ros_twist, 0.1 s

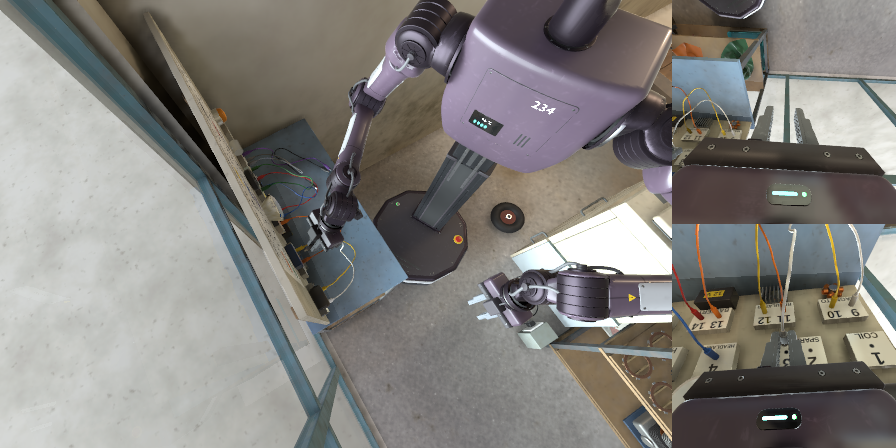R 492 -263 214, 44 -22 -87, 44 90 0, 11. L 406 198 284, 26 -14 -96, 48 88 0, 30. Base. Camera 632 -44 1125, -24 -21 -95, -56 83 -4

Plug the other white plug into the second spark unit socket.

right_twist: {linear: {x: 0.054, y: -0.008, z: 0.004}, angular: {x: -0.25, y: -0.47, z: 0.10}}
right_gripper: {position: 0.000}
left_twist: {linear: {x: 0.000, y: 0.005, z: -0.001}, angular: {x: 0.00, y: 0.00, z: 0.00}}
left_gripper: {position: 0.030}
cmd_vel: {linear: {x: 0.000, y: 0.000}, angular: {z: 0.00}}
